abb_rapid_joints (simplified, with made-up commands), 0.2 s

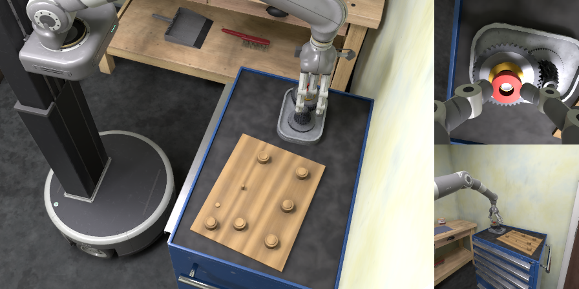R joints -9 60 -5 52 -18 80 66, 788 91 120, 0 0 -100, 12 -99 0, 30, tips 0 -28 175, 30 94 176, 0 25 177, -30 94 176. Torso joints 924. Base. Camera 739 -867 1210, -13 52 -84, 97 25 0
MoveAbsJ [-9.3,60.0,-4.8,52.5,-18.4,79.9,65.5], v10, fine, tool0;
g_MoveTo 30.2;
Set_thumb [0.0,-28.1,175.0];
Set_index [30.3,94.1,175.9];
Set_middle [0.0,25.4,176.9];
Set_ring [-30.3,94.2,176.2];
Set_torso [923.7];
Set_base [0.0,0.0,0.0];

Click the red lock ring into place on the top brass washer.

MoveAbsJ [-9.3,60.7,-4.7,52.8,-17.9,78.6,66.0], v60, fine, tool0;
g_MoveTo 15.3;
Set_thumb [0.0,-6.4,167.1];
Set_index [30.3,95.1,175.8];
Set_middle [0.0,-6.6,163.8];
Set_ring [-30.3,94.1,176.2];
Set_base [-0.1,0.0,0.0];
